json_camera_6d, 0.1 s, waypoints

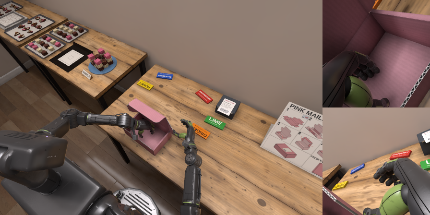R 96 106 1051, -63 -33 71, 67 -69 28, 61, tips 14 10 124, 21 86 125, 4 86 125, -13 86 122, -27 89 109. L -90 167 1165, 2 61 79, -90 36 -25, 52, tips 15 -13 124, 21 -81 125, 4 -81 125, -12 -81 121, -28 -83 110. Base. Camera 1842, -8 -60 -80
{"right": {"position": [0.096, 0.106, 1.051], "rotation": [-0.397, -0.647, -0.650, 0.670, -0.689, 0.276], "gripper": 0.061, "thumb": [0.014, 0.010, 0.124], "index": [0.021, 0.086, 0.125], "middle": [0.004, 0.086, 0.125], "ring": [-0.013, 0.086, 0.122], "little": [-0.027, 0.089, 0.109]}, "left": {"position": [-0.090, 0.167, 1.165], "rotation": [0.435, 0.706, -0.559, -0.900, 0.358, -0.248], "gripper": 0.052, "thumb": [0.015, -0.013, 0.124], "index": [0.021, -0.081, 0.125], "middle": [0.004, -0.081, 0.125], "ring": [-0.012, -0.081, 0.121], "little": [-0.028, -0.083, 0.110]}, "base": [0.000, 0.000, 0.000]}

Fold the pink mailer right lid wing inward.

{"right": {"position": [0.078, 0.111, 1.051], "rotation": [-0.394, -0.649, -0.651, 0.669, -0.688, 0.281], "gripper": 0.063, "thumb": [0.015, 0.008, 0.124], "index": [0.021, 0.086, 0.125], "middle": [0.004, 0.086, 0.125], "ring": [-0.013, 0.087, 0.122], "little": [-0.027, 0.089, 0.109]}, "left": {"position": [-0.097, 0.177, 1.175], "rotation": [0.439, 0.710, -0.551, -0.898, 0.329, -0.291], "gripper": 0.050, "thumb": [0.015, -0.014, 0.124], "index": [0.021, -0.076, 0.126], "middle": [0.004, -0.081, 0.126], "ring": [-0.012, -0.080, 0.121], "little": [-0.028, -0.083, 0.110]}, "base": [0.000, 0.000, 0.000]}
